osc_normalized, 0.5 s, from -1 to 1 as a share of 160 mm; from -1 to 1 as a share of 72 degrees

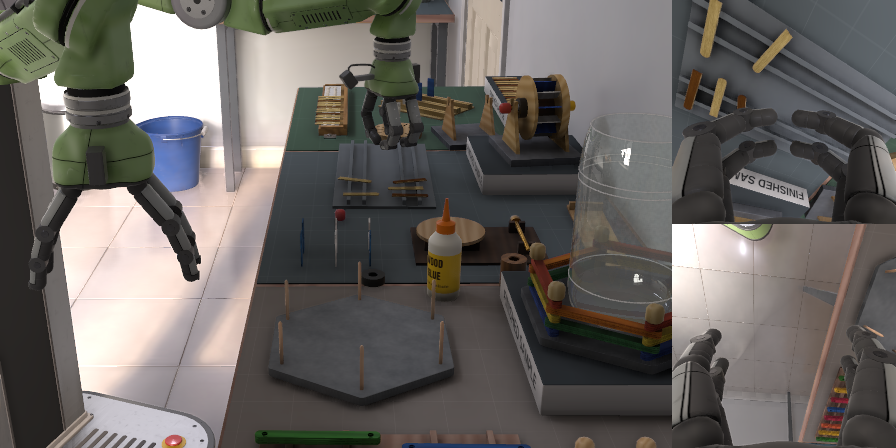R 462 -417 129, 0 0 -100, 89 45 0, 126, tips 18 -74 147, 18 74 147, -18 74 147, -18 -74 147. L 535 259 56, 0 0 -100, -71 71 0, 12, tips 18 14 130, 18 -14 131, -18 -15 131, -18 14 131. Base. Camera 951 -1079 503, -33 86 -39, 93 35 -1

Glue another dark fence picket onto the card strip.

[0.001, -0.002, -0.001, 0.000, 0.000, 0.000, -1.00, 0.000, 0.000, 0.000, 0.000, 0.000, 0.000, 0.000, 0.000, 0.000, 0.000, 0.000, 0.000, 0.241, -0.232, -0.234, 0.001, 0.003, -0.074, 0.80, 0.000, 0.000, 0.000, 0.000, 0.000, 0.000, 0.000, 0.000, 0.000, 0.000, 0.000, 0.000, 0.000, 0.000, 0.000]
